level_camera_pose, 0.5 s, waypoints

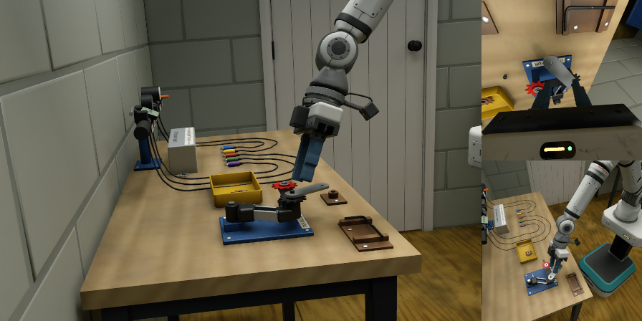R 91 257 877, -34 88 -32, 21 -26 -94, 38. Camera 352, -2 25 97, 100 7 0
R523564469466588468521474406038

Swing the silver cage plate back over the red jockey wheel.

R524567467463588469564500424038
